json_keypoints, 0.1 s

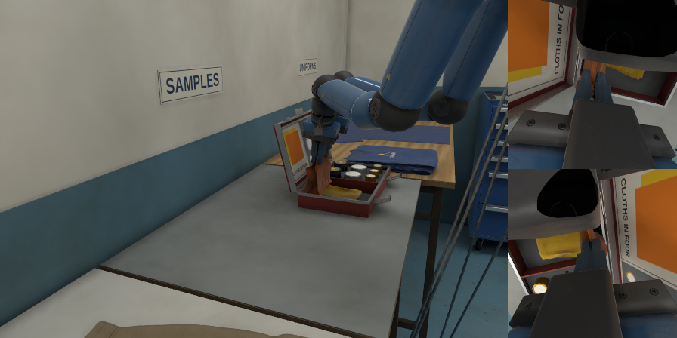R 521 -227 146, 13 27 -95, 97 15 18, 3. L 509 -158 145, 20 -21 -96, -97 -16 -17, 8. Base. Camera 0 891 457, 56 -78 -28, -82 -57 -3
{"right": {"points": [505.4, -259.4, 260.7, 510.1, -229.0, 144.1, 532.2, -225.5, 148.1]}, "left": {"points": [484.8, -132.5, 259.6, 495.7, -160.1, 142.4, 523.0, -155.7, 147.3]}, "base": [0.0, 0.0, 0.000]}

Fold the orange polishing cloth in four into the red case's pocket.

{"right": {"points": [516.8, -257.6, 272.4, 521.6, -228.2, 155.7, 541.9, -225.2, 159.2]}, "left": {"points": [496.3, -129.3, 270.0, 505.7, -155.7, 152.5, 532.4, -151.5, 156.9]}, "base": [-0.1, 0.0, 0.000]}
